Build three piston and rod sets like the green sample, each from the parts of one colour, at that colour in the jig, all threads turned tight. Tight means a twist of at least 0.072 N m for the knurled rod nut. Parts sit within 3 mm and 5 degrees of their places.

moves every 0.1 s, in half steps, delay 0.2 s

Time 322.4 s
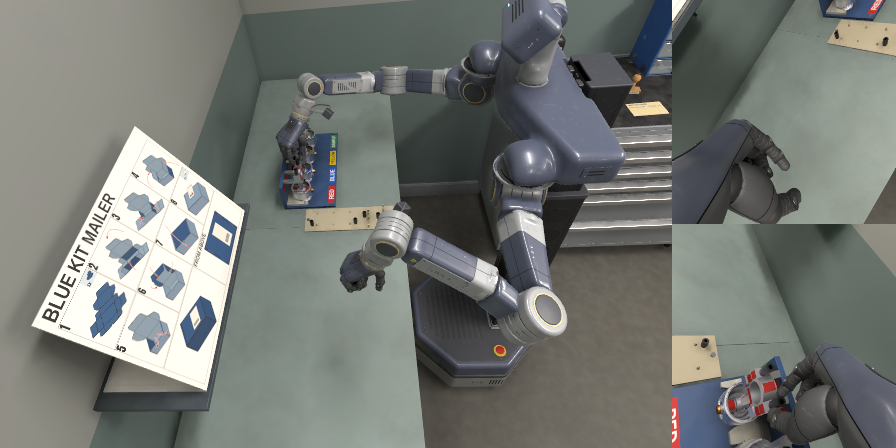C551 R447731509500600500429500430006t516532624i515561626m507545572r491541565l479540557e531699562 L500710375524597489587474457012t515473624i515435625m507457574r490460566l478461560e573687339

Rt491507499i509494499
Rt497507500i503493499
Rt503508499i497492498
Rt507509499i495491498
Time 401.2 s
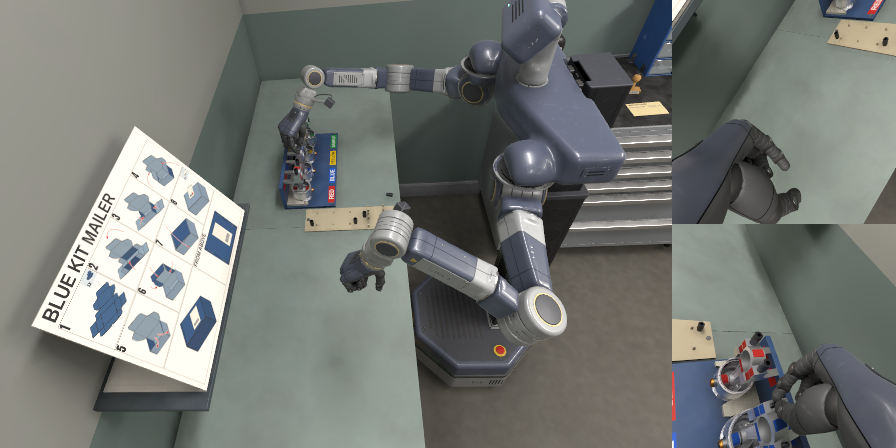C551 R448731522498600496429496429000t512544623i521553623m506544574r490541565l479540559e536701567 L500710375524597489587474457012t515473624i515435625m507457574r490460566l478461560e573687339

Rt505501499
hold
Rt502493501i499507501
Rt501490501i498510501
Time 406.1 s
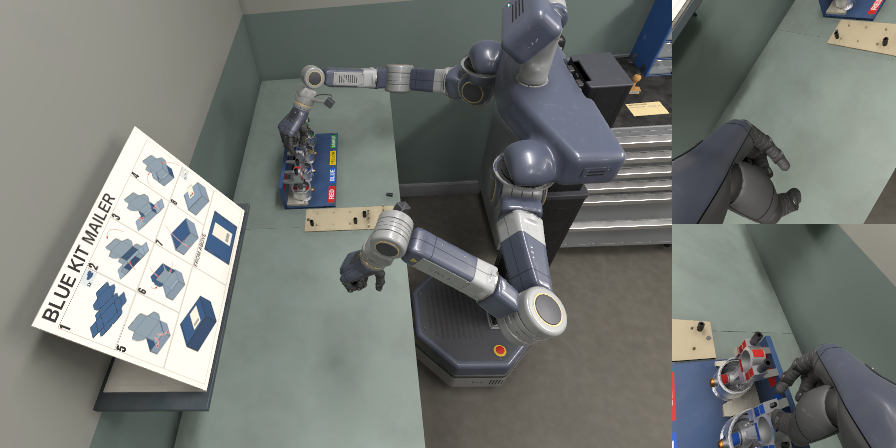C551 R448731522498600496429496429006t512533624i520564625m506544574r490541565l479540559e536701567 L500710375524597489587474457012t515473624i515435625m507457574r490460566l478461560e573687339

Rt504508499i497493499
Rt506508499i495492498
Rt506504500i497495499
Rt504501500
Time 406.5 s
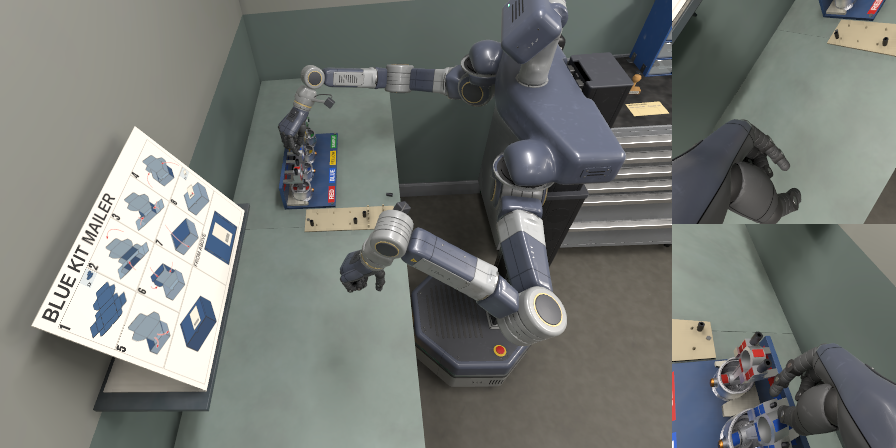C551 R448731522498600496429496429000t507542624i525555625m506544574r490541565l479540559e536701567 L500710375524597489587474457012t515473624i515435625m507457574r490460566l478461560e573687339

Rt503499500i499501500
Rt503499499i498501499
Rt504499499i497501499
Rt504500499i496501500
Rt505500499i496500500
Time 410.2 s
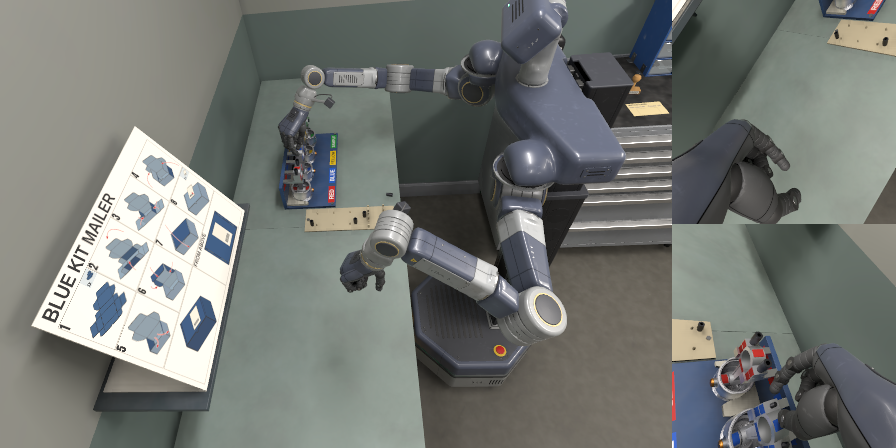C551 R448731522498600496429496429000t503537624i527559625m506544574r490541565l479540559e536701567 L500710375524597489587474457012t515473624i515435625m507457574r490460566l478461560e573687339

Rt506504500i497496499
hold
Ri499501500
hold
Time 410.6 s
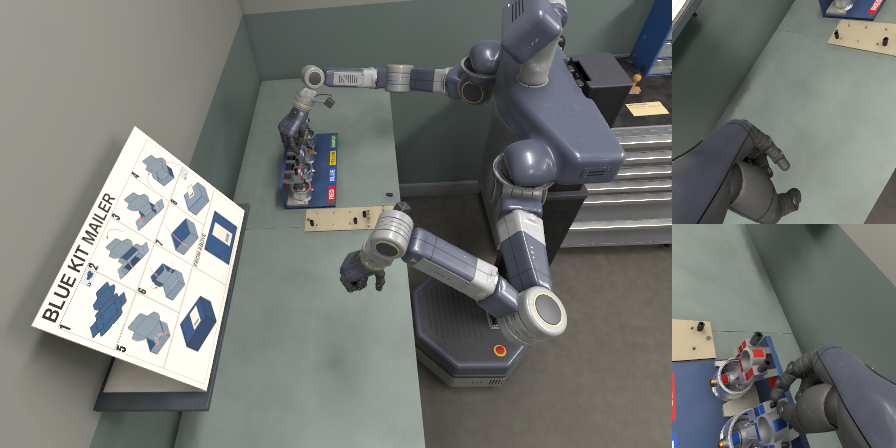C551 R448731522498600496429496429000t510545623i523552623m506544574r490541565l479540559e536701567 L500710375524597489587474457012t515473624i515435625m507457574r490460566l478461560e573687339

Rt501499499
Rt502499499i499500500
Ri499500500
hold
hold
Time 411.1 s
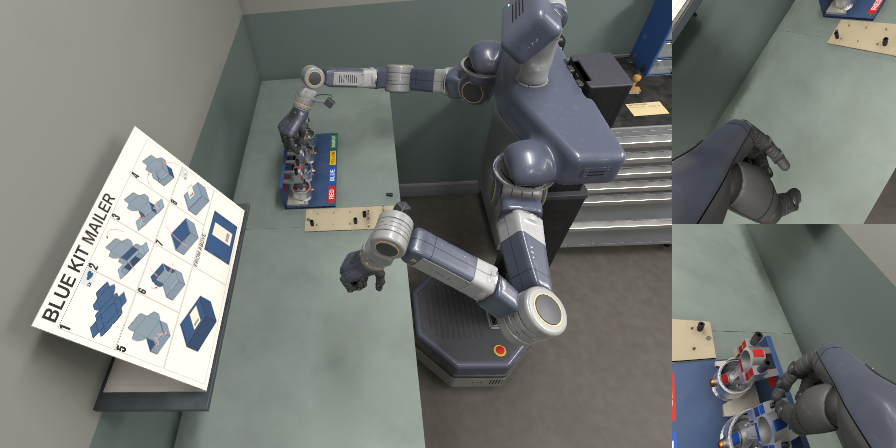C551 R448731522498600496429496429000t512543623i522553623m506544574r490541565l479540559e536701567 L500710375524597489587474457012t515473624i515435625m507457574r490460566l478461560e573687339

Rt499500500i500501500
Rt497495501i502506501
Rt494492501i503509501
Rt496492501
Rt500493501i499506501
Rt505495500i495504501
Rt508497500i493503501
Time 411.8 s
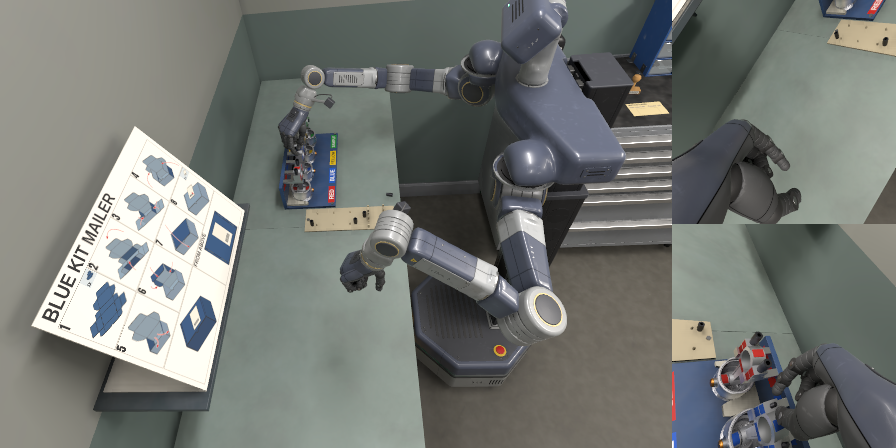C551 R448731522498600496429496429001t507537624i524561624m506544574r490541565l479540559e536701567 L500710375524597489587474457012t515473624i515435625m507457574r490460566l478461560e573687339

Rt499500500i501500500
Rt500499500i499499500
Rt502498500i497499500r500499501
Rl500499501
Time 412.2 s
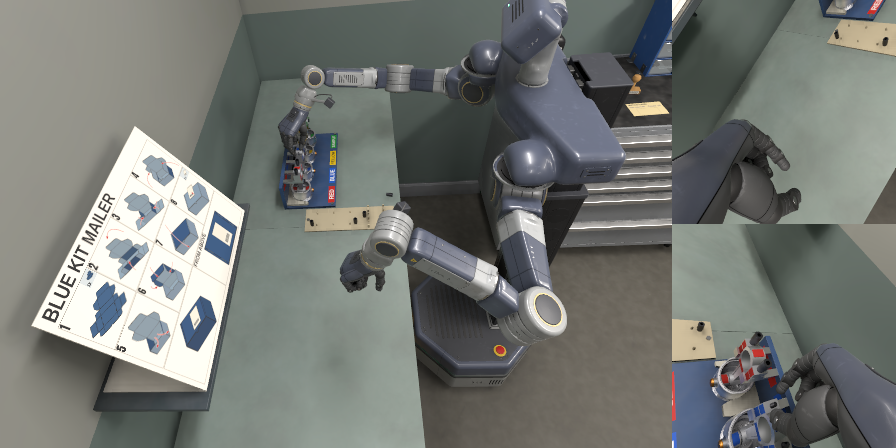C551 R448731522498600496429496429007t513532624i519565625m506544574r490541565l479540559e536701567 L500710375524597489587474457012t515473624i515435625m507457574r490460566l478461560e573687339

R503492500t503497500i497502500
R506472498
R518462484500496500500i499501500
R543476455502490499500
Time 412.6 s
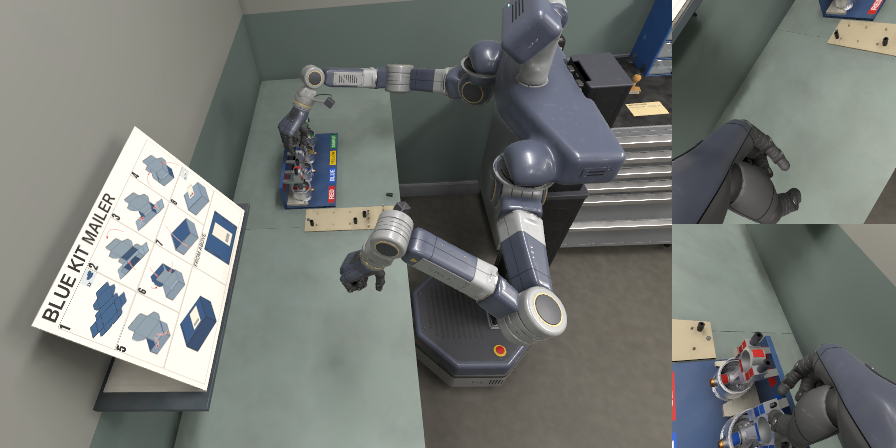C551 R448731522498600496429496429009t515530624i516564625m506544574r490540566l478539560e536701567 L500710375524597489587474457012t515473624i515435625m507457574r490460566l478461560e573687339

R563494429502488499500
R574506417503486500500e510514505
R574512417503484500500e507514502
R572522418502484499500e503520495
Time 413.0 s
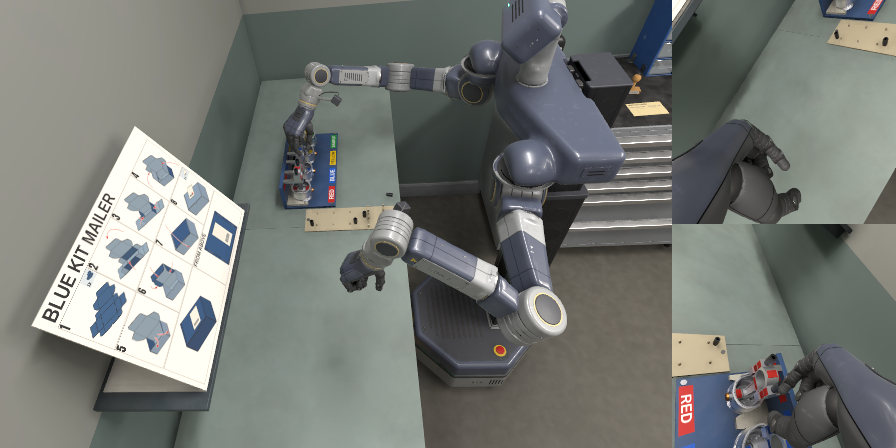C551 R455726513499600497434497425011t515529624i515565625m507544574r490540566l478539560e537701568 L500710375524597489587474457012t515473624i515435625m507457574r490460566l478461560e573687339

R571534420502486499500e502524490
R567546425502486499500
R564554428502486499500
R561562430502488499500
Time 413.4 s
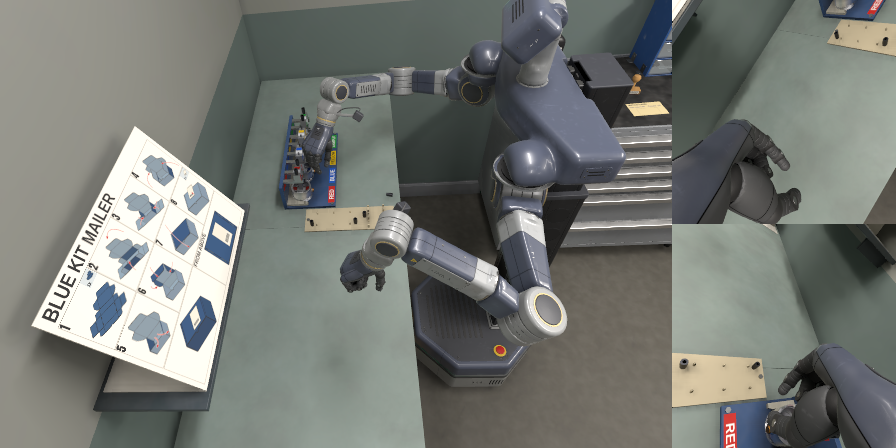C551 R471731494499600499442498418011t515529624i515565625m507544574r490540566l478539560e538705568 L500710375524597489587474457012t515473624i515435625m507457574r490460566l478461560e573687339

R558564433500488500500
R558564436500488500500e502534477
R550560445500490500500e500528476
R535552464500492500500e504524483
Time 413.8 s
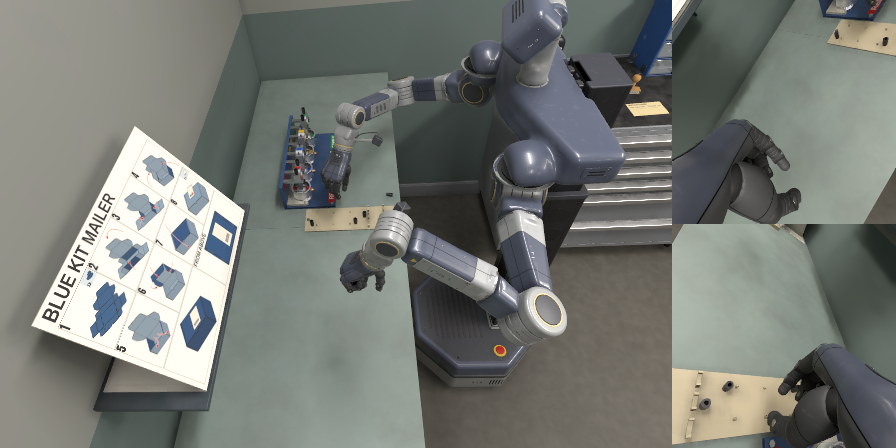C551 R484744479500600500451500413011t515529624i515565625m507544574r490540566l478539560e539713563 L500710375524597489587474457012t515473624i515435625m507457574r490460566l478461560e573687339

R518538481
R509518495
hold
hold
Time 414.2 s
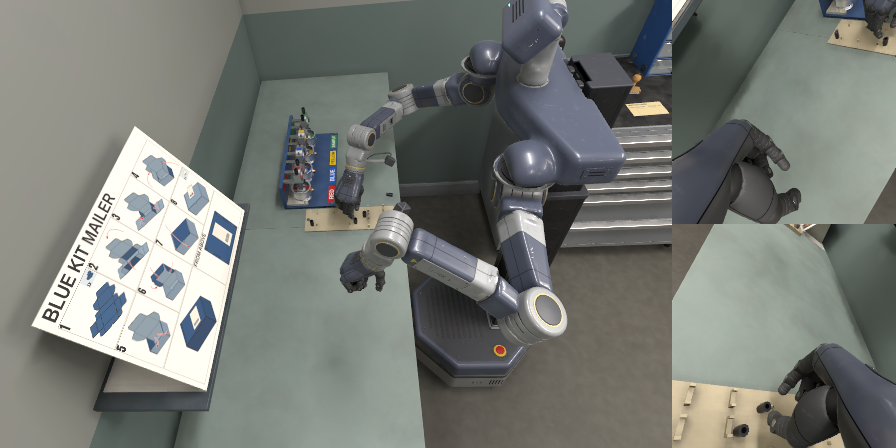C551 R492756470500600500456500410011t515529624i515565625m507544574r490540566l478539560e540719560 L500710375524597489587474457012t515473624i515435625m507457574r490460566l478461560e573687339

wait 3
R500498503
hold
hold
R501514502
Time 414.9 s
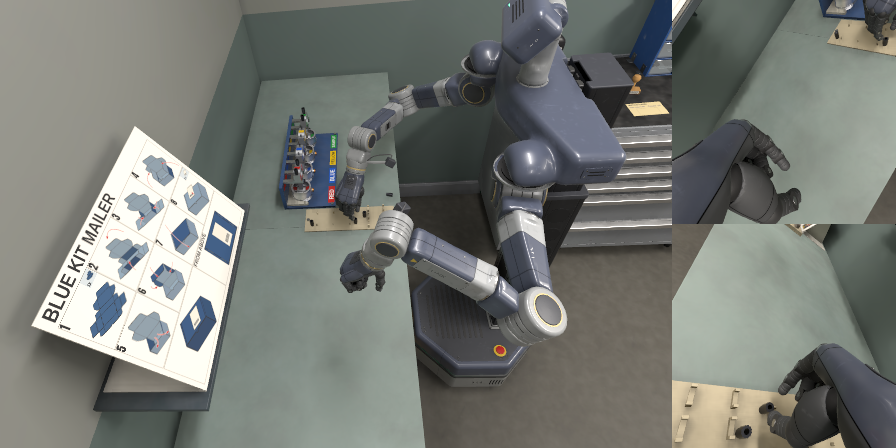C551 R492756470500600500456500410011t515529624i515565625m507544574r490540566l478539560e540719560 L500710375524597489587474457012t515473624i515435625m507457574r490460566l478461560e573687339

R501528502
R501534502
R501530502
R501518502
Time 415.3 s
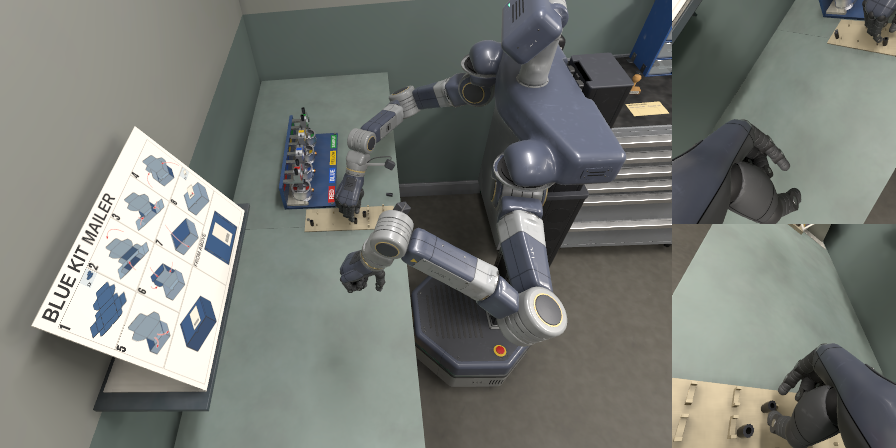C551 R492759470500600500456500410011t515529624i515565625m507544574r490540566l478539560e541720560 L500710375524597489587474457012t515473624i515435625m507457574r490460566l478461560e573687339

hold
hold
R503498503
Rt500503500i500496500
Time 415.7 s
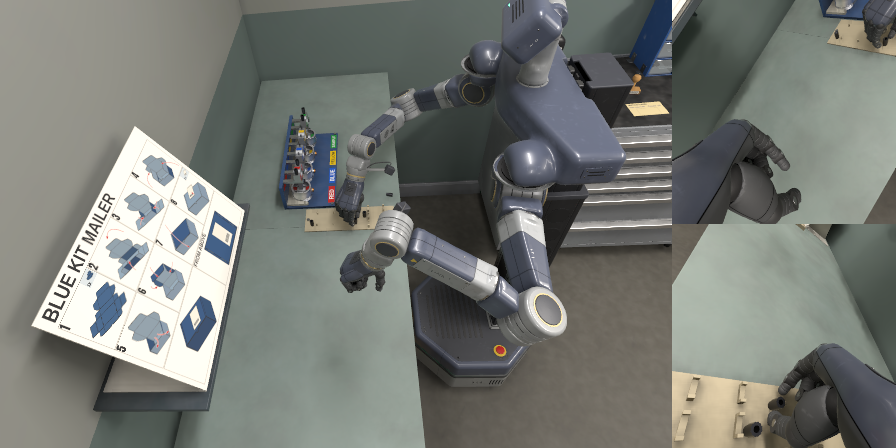C551 R492764470500600500456500410011t515529624i515565625m507544574r490540566l478539560e542723559 L500710375524597489587474457012t515473624i515435625m507457574r490460566l478461560e573687339

Rt500504500
Ri500495500
Rt500503500i501495500
Rt500503500i501495500
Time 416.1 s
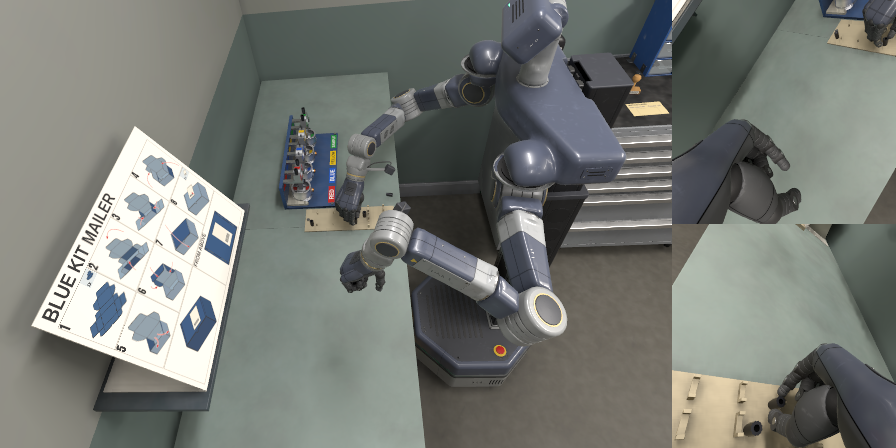C551 R492764470500600500456500410006t515532624i515562625m507544574r490540566l478539560e543723559 L500710375524597489587474457012t515473624i515435625m507457574r490460566l478461560e573687339

Ri501495500
Rt500501500i500498499
Rt501504499i501495498m500500498r500500497l501501498
Rt501505498m500500497
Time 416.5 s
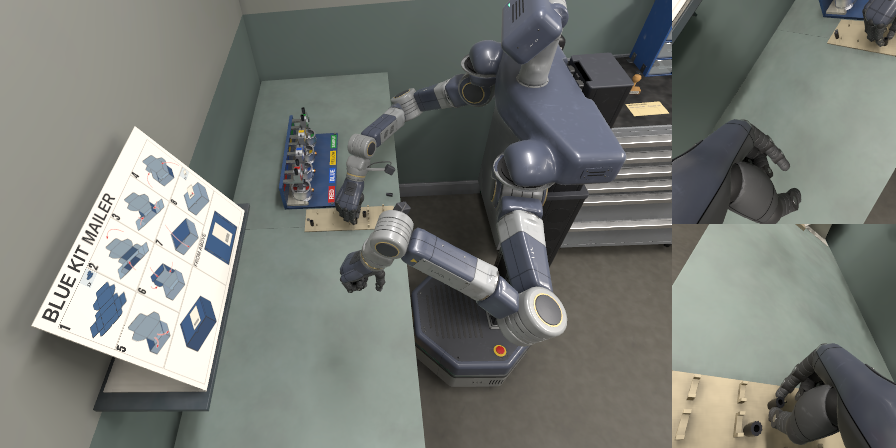C551 R492763470500600500456500410003t515533624i516558626m507544574r490540566l478539560e543723559 L500710375524597489587474457012t515473624i515435625m507457574r490460566l478461560e573687339

Rt501507498i501494498m500500497r500500497l501500497
Rm500500497r500500497l500500497
Rt500506499m500500497r500500497
Rm500500497l500500498
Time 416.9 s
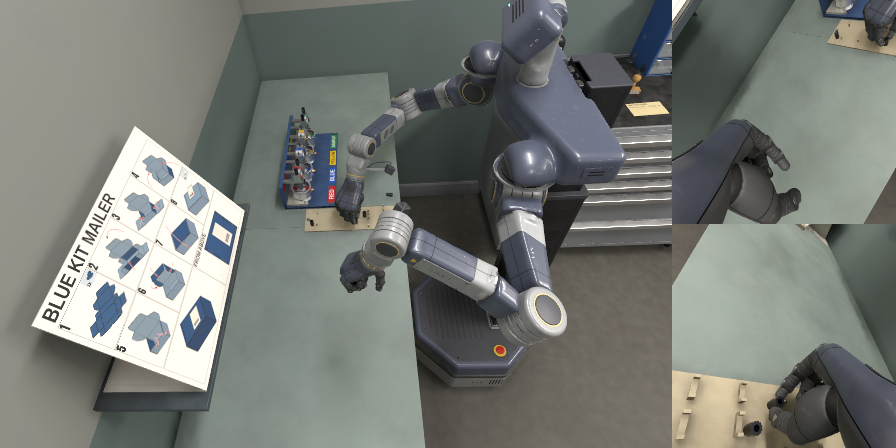C551 R492764470500600500456500410002t515534624i516558625m507544571r490540563l479539557e543723559 L500710375524597489587474457012t515473624i515435625m507457574r490460566l478461560e573687339

R503494500m500500497r500501498l500501498
R503476500
R500456503
R490440516
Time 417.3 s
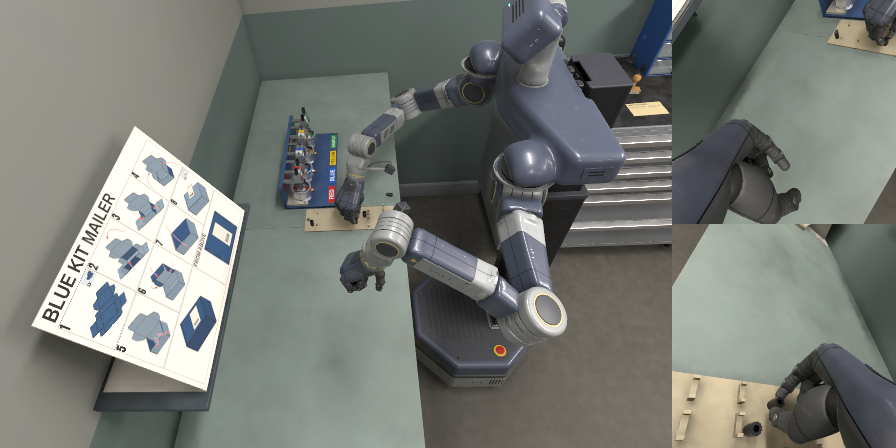C551 R492763470500600500456500410002t515534624i516558625m507544567r491541560l479540554e542722559 L500710375524597489587474457012t515473624i515435625m507457574r490460566l478461560e573687339

R481432533500504500500e486462517
R462434557500508500500e493458525
R448438577500510500500e501464528
R442442585500510500500e502466527
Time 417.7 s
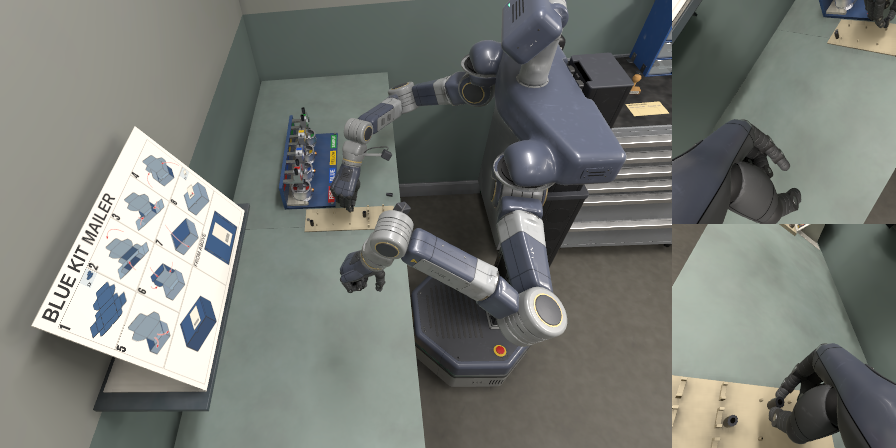C551 R489751473500600500455500411002t515534624i516558625m507544567r491541560l479540554e540717561 L500710375524597489587474457012t515473624i515435625m507457574r490460566l478461560e573687339

R440444587500510500500e501468523
R440448587500512500500e499464520
R440452590500512500500
R439456591501512502500
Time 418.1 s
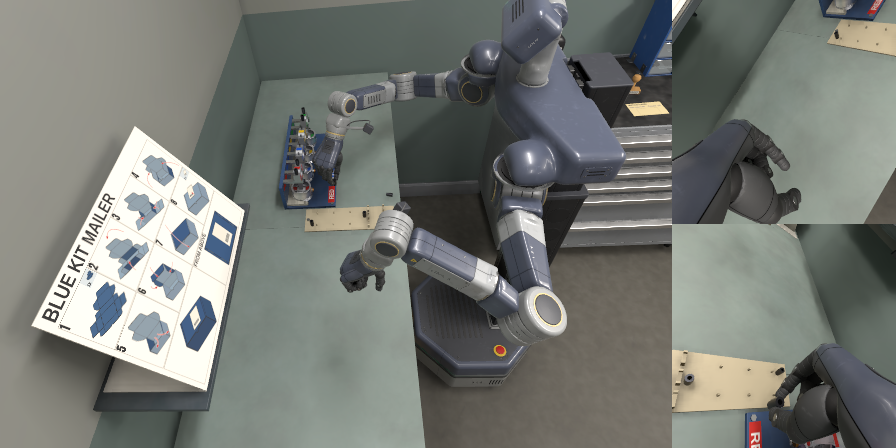C551 R475737493500600500447500415002t515534624i516558625m507544567r491541560l479540554e540709567 L500710375524597489587474457012t515473624i515435625m507457574r490460566l478461560e573687339

R437460592501512502500
R437466592500512500500
R437470592498512501500e486466499
R440474590500512503500t502506498r499501499e483466496
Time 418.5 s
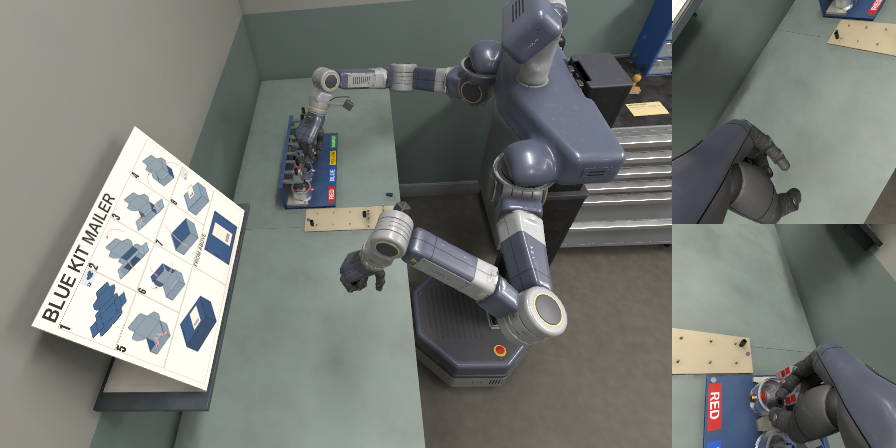C551 R461728513500600500439500420002t515534624i516558625m507544567r491541560l479540554e539702570 L500710375523597489587474457012t515473624i515435625m507457574r490460566l478461560e573687339

R446482581501510502500e481470490
R465506552501506502500e486488491
R486524523501504502500
R498522507
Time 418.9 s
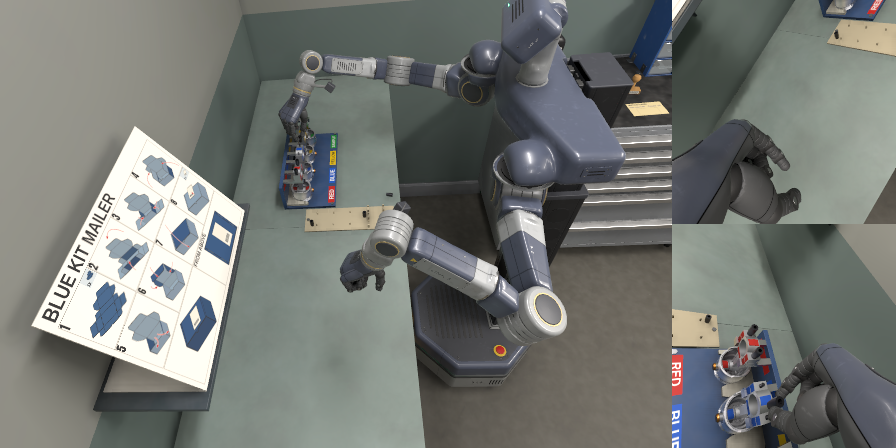C551 R448724531499600500433499425002t516534624i516558625m507544567r490542559l478540554e536695569 L500710375523597489587474457012t515473624i515435625m507457574r490460566l478461560e573687339

hold
R503500500
hold
hold
hold
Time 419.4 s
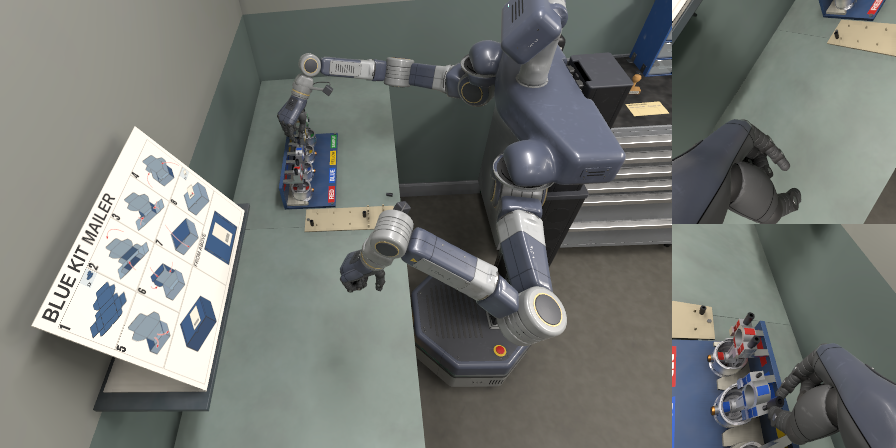C551 R447727533499600500433500426002t516534624i516558625m507544567r490542559l478540554e536696569 L500710375523597489587474457012t515473624i515435625m507457574r490460566l478461560e573687339

hold
R503498497
hold
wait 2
R504502502500498500500
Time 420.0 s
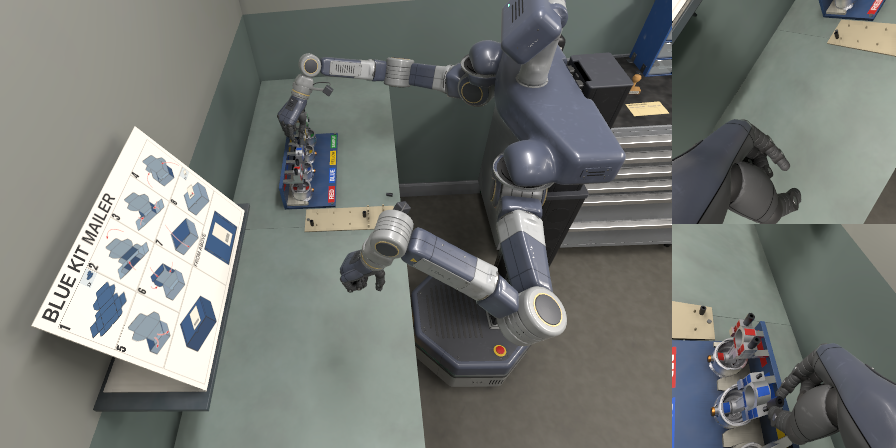C551 R447727533499600500433500426002t516534624i516558625m507544567r490542559l478540554e536696569 L500710375524597489587474457012t515473624i515435625m507457574r490460566l478461560e573687339

R503504503497496500500
R503508503497496500500
R503510500
R503510500t499506499i500495499
R503506500
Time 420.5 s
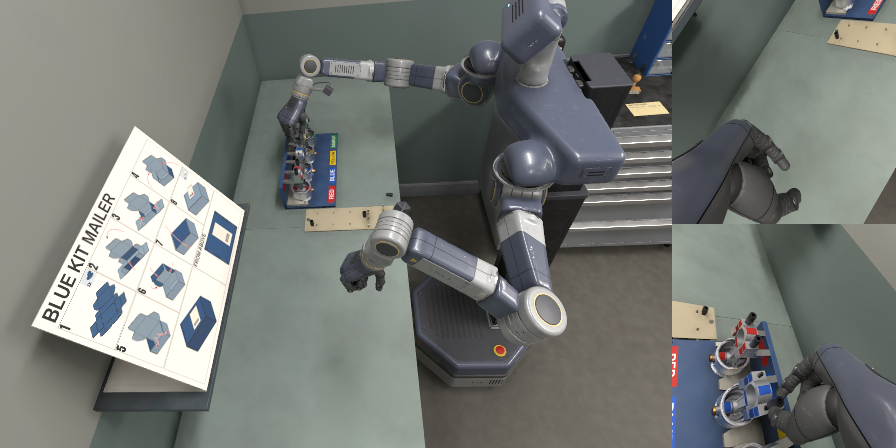C551 R447729533499600499434499425002t516534624i516558625m507544567r490542559l478540554e536697569 L500710375524597489587474457012t515473624i515435625m507457574r490460566l478461560e573687339

R503502500
hold
hold
Rt500503499i500497499
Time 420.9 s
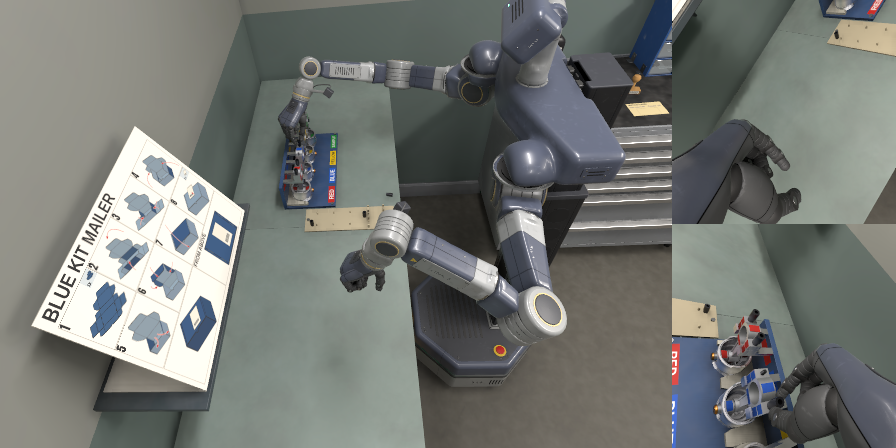C551 R447730533499600499434499425002t515534624i516558626m507544567r490542559l478540554e536698568 L500710375524597489587474457012t515473624i515435625m507457574r490460566l478461560e573687339

Rt500499500i500499500
Rt500498500i500502500
Rt500497500i500503500
Rt500497500i499504500
Rt500497500i499504500
Rt500499500i499504500m500500502r500500502l500500502
Ri500502500m500498504r500500503l501498503
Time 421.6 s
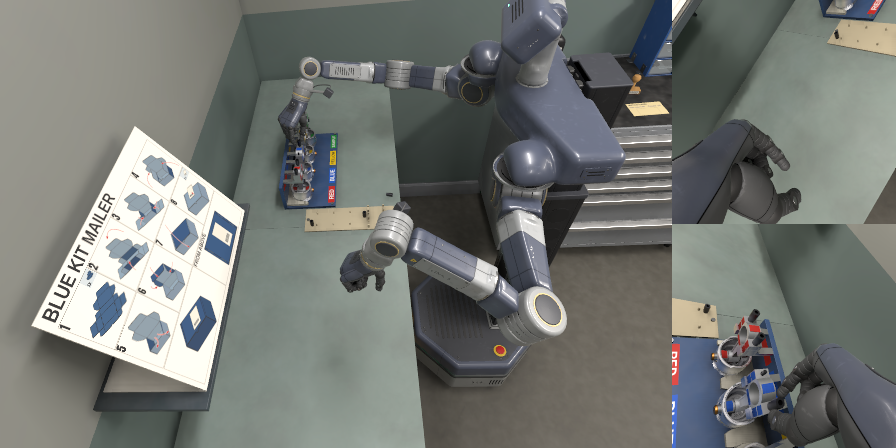C551 R447730533499600499434499425008t515530624i515561626m507544567r490542559l478540554e536698568 L500710375524597489587474457012t515473624i515435625m507457574r490460566l478461560e573687339

Rr500500504
Rm500499504l501499503
Rr500500502l500500503
Rr500500502l500500502
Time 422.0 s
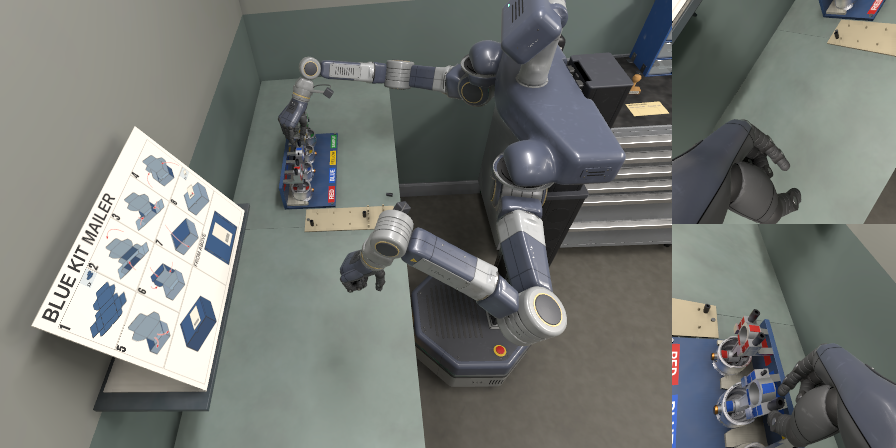C551 R447730533499600499434499425009t515529624i515564626m507542570r490541562l479539557e536698568 L500710375524597489587474457012t515473624i515435625m507457574r490460566l478461560e573687339

Rm499501502
R504498502r500499501l500500501
R506500500502500499500r500499501
hold
Rr500499501
hold
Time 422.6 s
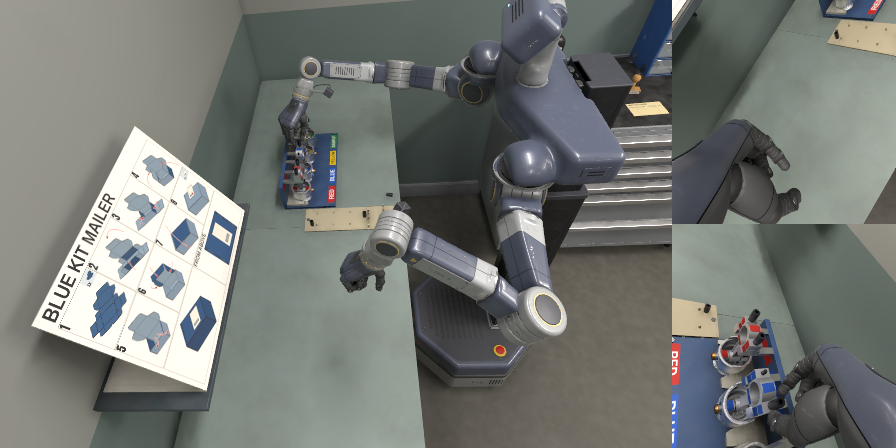C551 R448730533499600499434499425009t515529624i515564626m506543574r490541565l478539559e536698569 L500710375524597489587474457012t515473624i515435625m507457574r490460566l478461560e573687339

hold
Rt500505500i500494500
hold
Rt500505500i500493500
Rt500505500i501493500
Rt501503499i501495498
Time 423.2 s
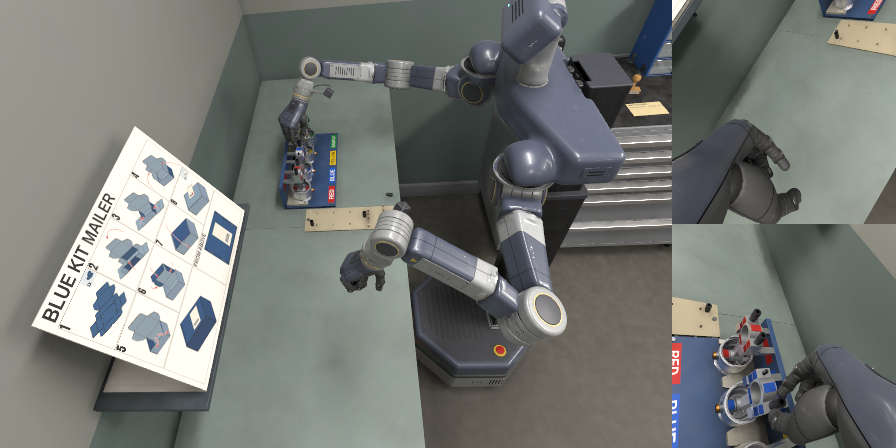C551 R448730533500600500434500425004t515533625i515560626m506543574r490540566l478539560e536698568 L500710375524597489587474457012t515473624i515435625m507457574r490460566l478461560e573687339

Rt501507497i502491496m500500497r500500497l501501498
Rt501508497
Rt500511497i501491497m501500497r500500497l501500497
Rt501510498i501491498m501500497r500500497l501500497
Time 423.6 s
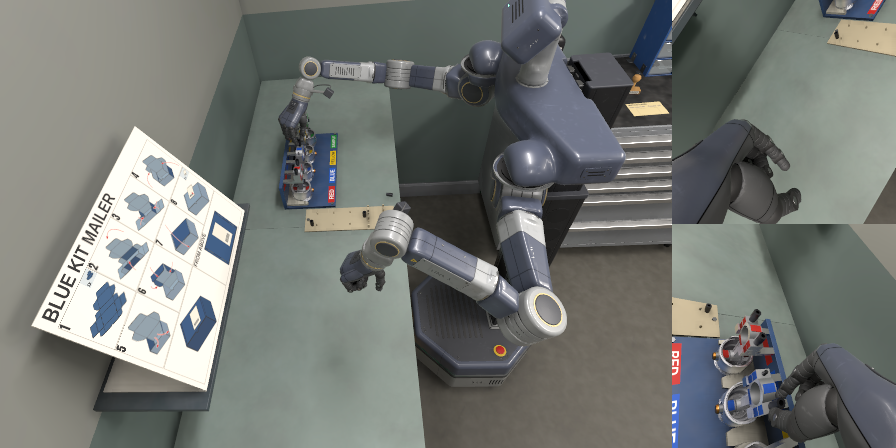C551 R448730533500600500434500425002t515533625i516558626m506543574r490540566l478539560e536698568 L500710375524597489587474457012t515473624i515435625m507457574r490460566l478461560e573687339

Rm500500497r500500497
hold
Rm500500497r500501497l500500498
hold
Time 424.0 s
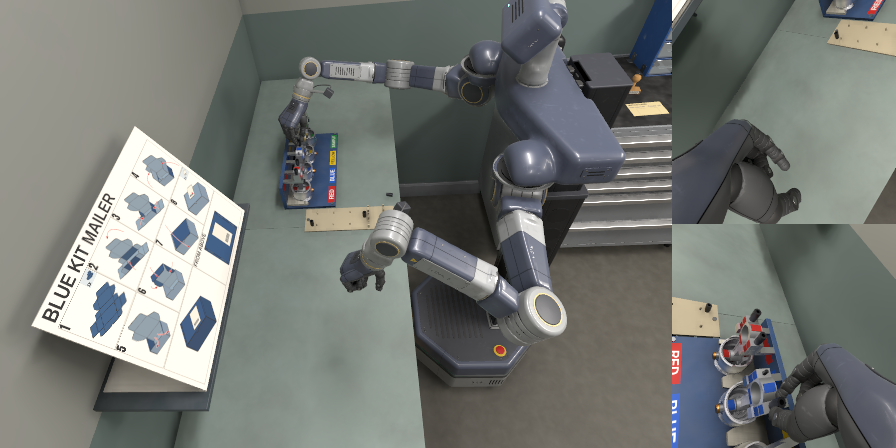C551 R448730533500600500434500425001t515534625i516558626m507543569r490540561l479539556e536698569 L500710375524597489587474457012t515473624i515435625m507457574r490460566l478461560e573687339

hold
Rm500501498r500501499l500501498
hold
hold
Rr499501499l500501499
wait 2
Rt501503499i501497499m500500501r500499502l500499501
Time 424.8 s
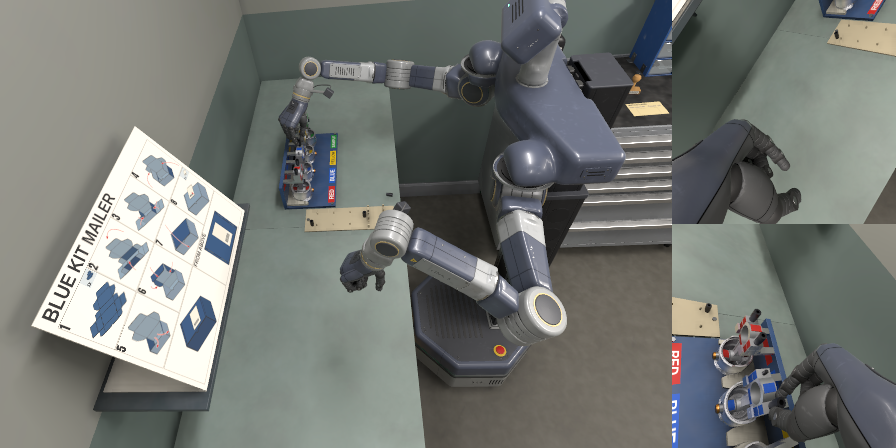C551 R448730533500600500434500425002t515534625i516557626m507545565r490542558l478541552e536698568 L500710375524597489587474457012t515473624i515435625m507457574r490460566l478461560e573687339

Rt500496500i500504500m500500502l500499502
Rt498495500i501505500m500500503r501499503l501499503
Rt495497500i505503500m500500503r500500503
Rt491502500i509499500m500500503l501500502
Rt489505500i510495500r500500502
Rt493507500i507494500l500500501
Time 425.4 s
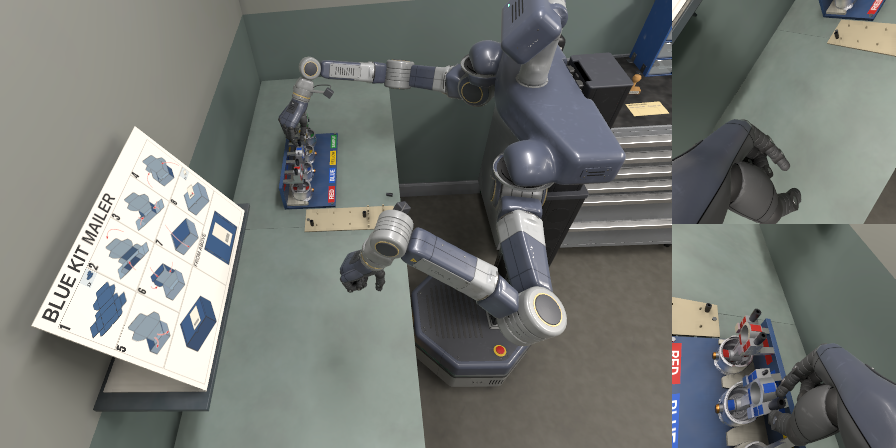C551 R448730533500600500434500425008t513530625i518562626m507545568r490541561l479540555e536698568 L500710375524597489587474457012t515473624i515435625m507457574r490460566l478461560e573687339

Rt499507499i501493499m500500501r500500501l500500501
Rt505508499i496491498m500500501r500500501
Rt507509499i494491498r500500501
Rt507504500i496495499m500500501
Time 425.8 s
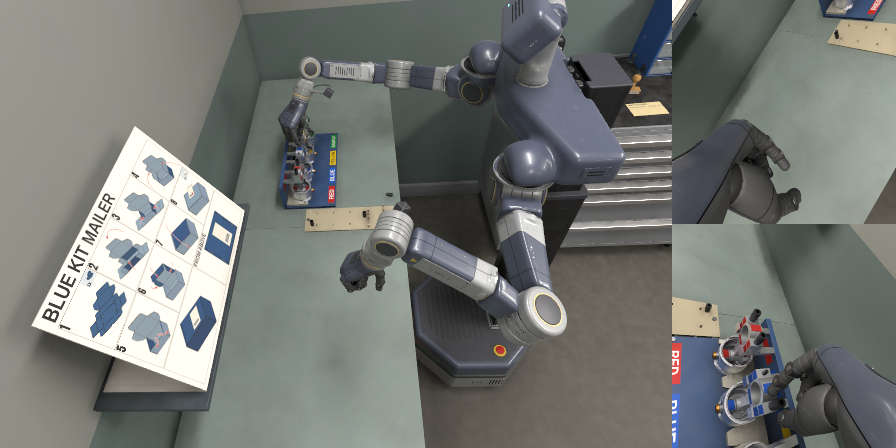C551 R448730533500600500434500425000t503536625i528556626m507545570r490541562l478540556e536698568 L500710375524597489587474457012t515473624i515435625m507457574r490460566l478461560e573687339

Rt507504500r500500501l501500501
Rt508504499i497495498
Rt508505499m500500501
Rt508505498i496495497
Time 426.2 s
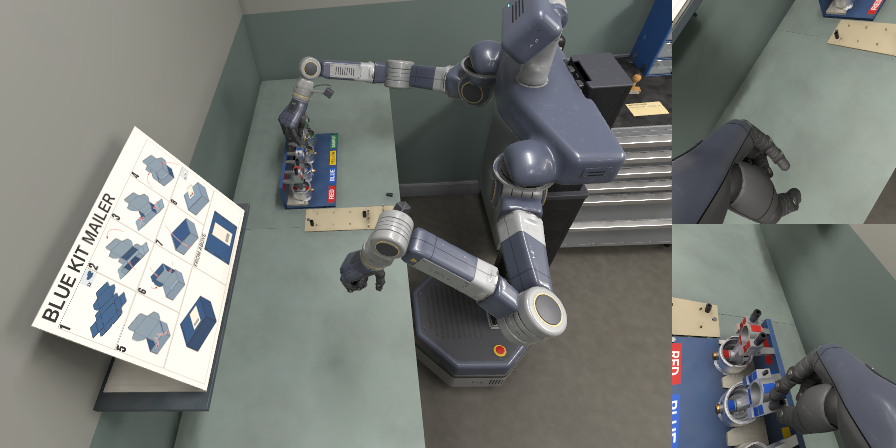C551 R448730533500600500434500425000t506538625i524553627m507545571r490541563l479540557e536698568 L500710375523597489587474457012t515473624i515435625m507457574r490460566l478461560e573687339

Rt509506498i496494497
Rt509507498i496494497
Rt508508498
Rt507509498i499492498
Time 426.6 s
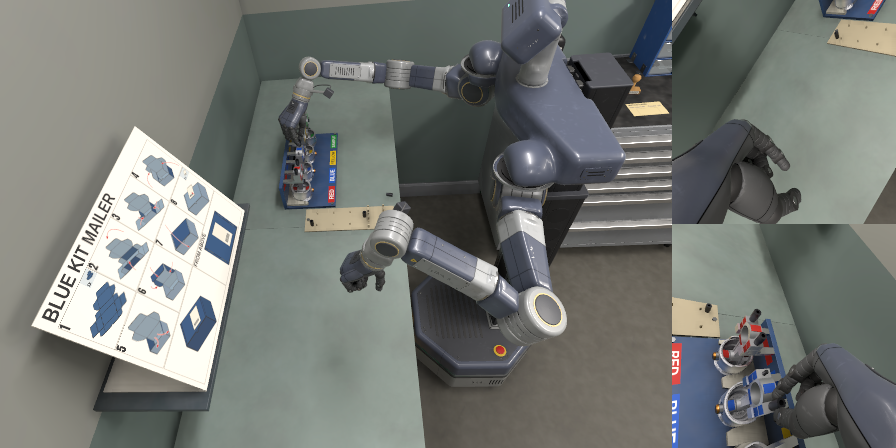C551 R448730533500600500434500425000t509535625i520556626m507545572r490541564l479540557e536698568 L500710375524597489587474457012t515473624i515435625m507457574r490460566l478461560e573687339

Rt503499499i499501500
Rt502496500i499504500
Rt501495500i500504500r500500501
Rt497497500i503503500
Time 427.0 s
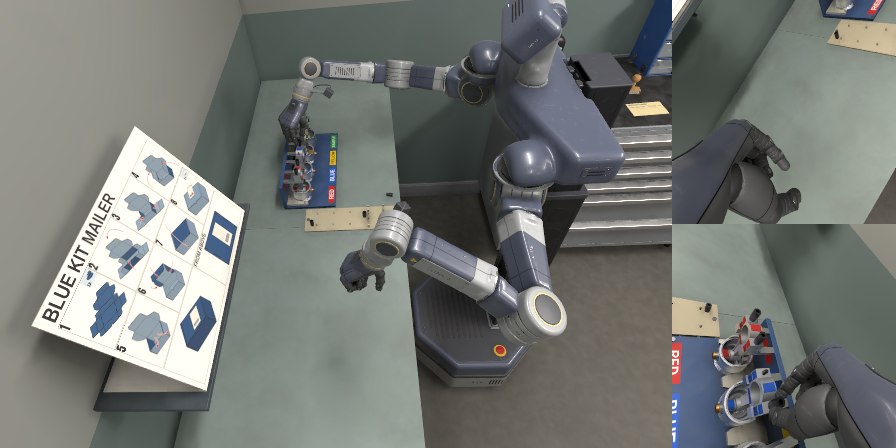C551 R448730533500600500434500425002t515534625i516558627m507545572r490541564l479540557e536698568 L500710375524597489587474457012t515473624i515435625m507457574r490460566l478461560e573687339

Rt492500500i508500500
Rt488504500i510496500
Rt489506500i509494500
Rt496507499i504494499
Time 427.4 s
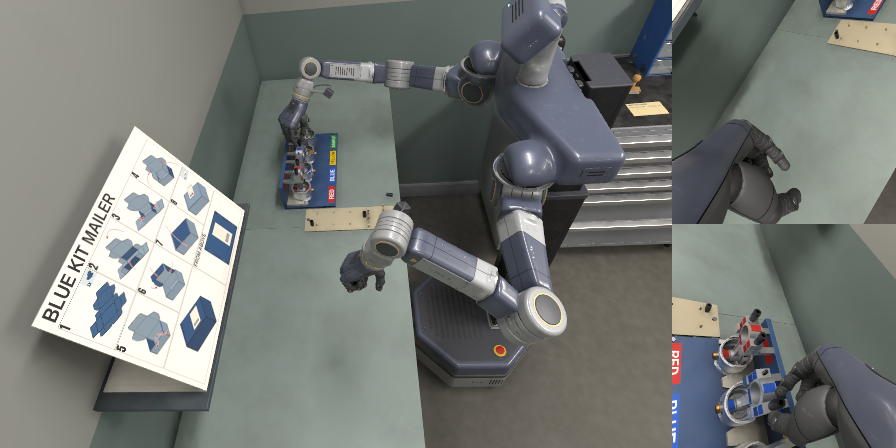C551 R448730533500600500434500425008t514530625i517561627m507545572r490541565l479540557e536698568 L500710375524597489587474457012t515473624i515435625m507457574r490460566l478461560e573687339

Rt503509499i498492498
Rt508509499i495491498
Rt508505500
Ri497495499
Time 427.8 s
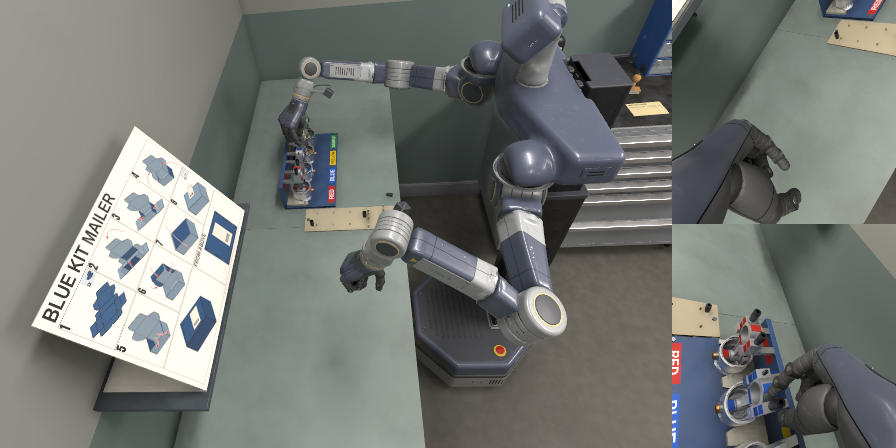C551 R448730533500600500434500425000t504537625i527554626m507545572r490541565l479540557e536698568 L500710375524597489587474457012t515473624i515435625m507457574r490460566l478461560e573687339

Rt507504499i497495498
Rt508505499i497495498
Rt508505498i496495497
Rt509506498i496495497
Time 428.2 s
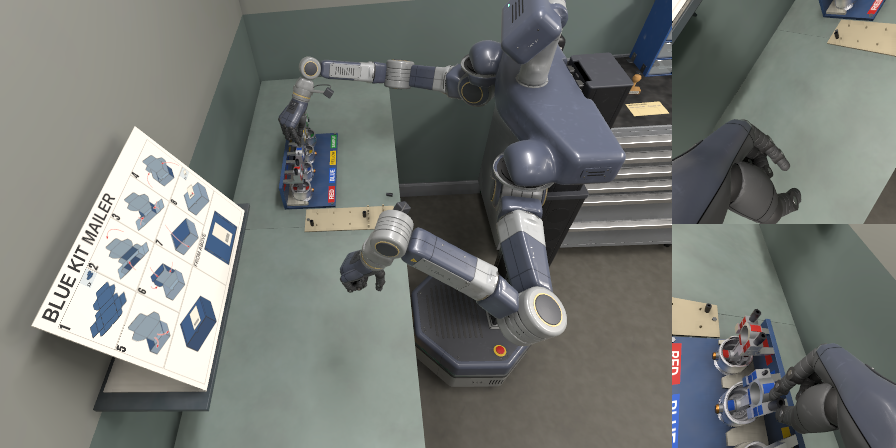C551 R448730533500600500434500425000t507537625i524554627m507545572r490541565l479540557e536698568 L500710375524597489587474457012t515473624i515435625m507457574r490460566l478461560e573687339

Rt509506498i496494498
Rt509507498i497493498
hold
R503498500t503500500i498500500
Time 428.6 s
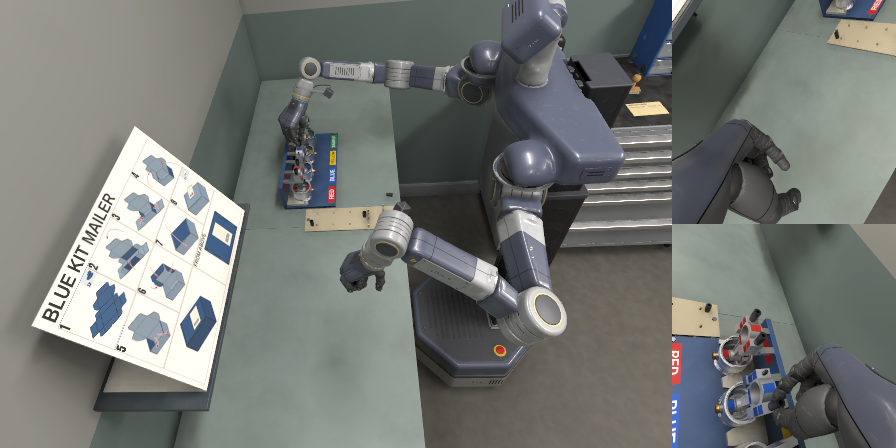C551 R448731533500600500434500425001t510535625i519557626m507545572r490541565l479540557e536698568 L500710375524597489587474457012t515473624i515435625m507457574r490460566l478461560e573687339

Rt502497500i499503500
Rt502496500i499505500
Rt499497499i501504499
Rt494499500i506502500
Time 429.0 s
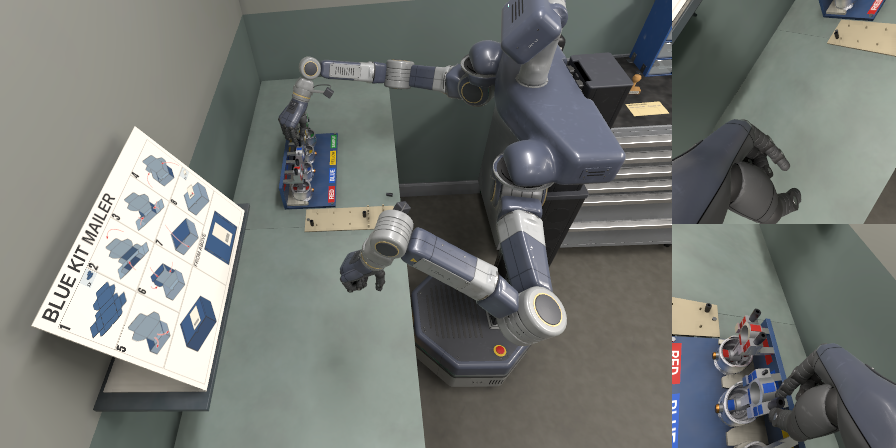C551 R448730533500600500434500425004t514532625i516558627m507545572r490541565l479540557e536698568 L500710375524597489587474457012t515473624i515435625m507457574r490460566l478461560e573687339

Rt489503500i510498500
Rt489506500i511495500
Rt493507500i506493500
Rt500507500i500492499
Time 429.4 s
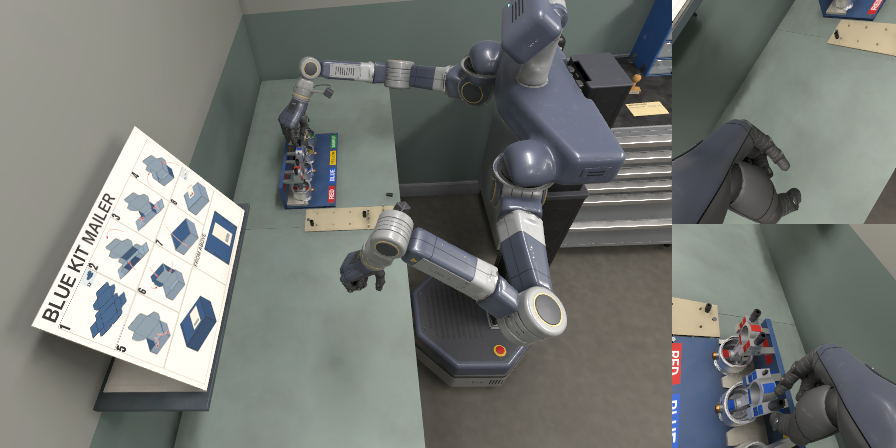C551 R448730533500600500434500425008t510530625i521561627m507545572r490541565l479540557e536698568 L500710375524597489587474457012t515473624i515435625m507457574r490460566l478461560e573687339

Rt506508499i495491498
Rt508509498i495491497
Rt508504499i497495498
Ri497495498
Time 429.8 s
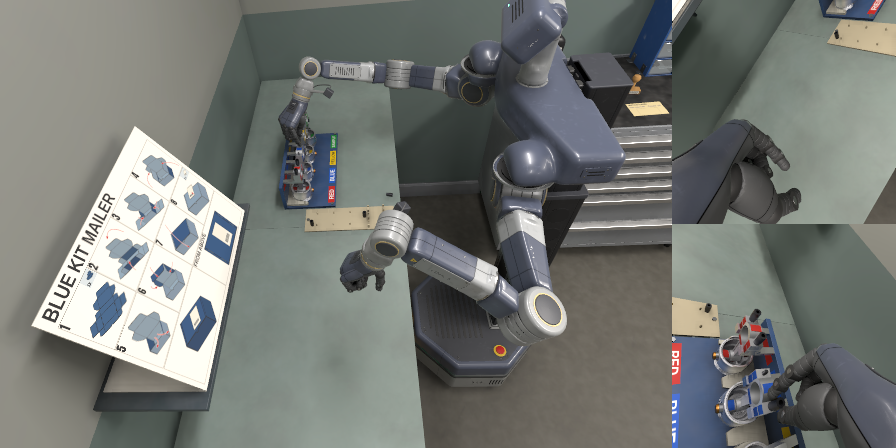C551 R448730533500600500434500425000t505538625i526553626m507545572r490541565l479540557e536698568 L500710375524597489587474457012t515473624i515435625m507457574r490460566l478461560e573687339

Rt508504499
Rt508505499i496495498
Rt509505499i496495498
Rt509506498i496494497
